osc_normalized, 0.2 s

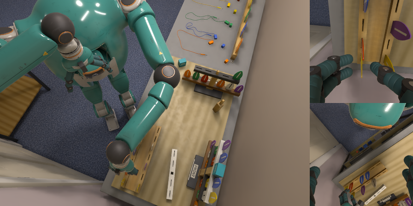R 263 -16 381, 0 0 -100, -19 98 0, 126, tips 0 -75 146, 12 74 147, -12 74 147. L 567 -41 132, 13 -12 -98, 68 73 0, 26, tips 0 22 146, 12 -21 146, -12 -21 147. Base. Camera 664 57 985, -34 15 -93, 41 91 -1

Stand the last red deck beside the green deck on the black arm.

[0.000, 0.000, 0.000, 0.000, 0.000, 0.000, -1.00, 0.000, 0.000, 0.000, 0.000, 0.000, 0.000, 0.000, 0.000, 0.000, 0.002, 0.003, -0.137, 0.000, 0.000, 0.000, 0.74, 0.000, -0.038, 0.005, 0.000, 0.026, 0.000, 0.000, 0.031, 0.004, 0.000, 0.000, 0.000]
